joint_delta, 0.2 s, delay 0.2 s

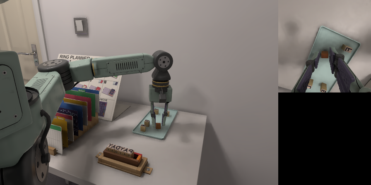R joints -41 98 83 99 81 96 96, 732 -83 41, 0 0 -100, -42 91 0, 27. Torso joints 556. Base. Camera 116 -279 387, 86 40 -33, 42 -91 0

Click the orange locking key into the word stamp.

R499497503502503497499473 B500500500
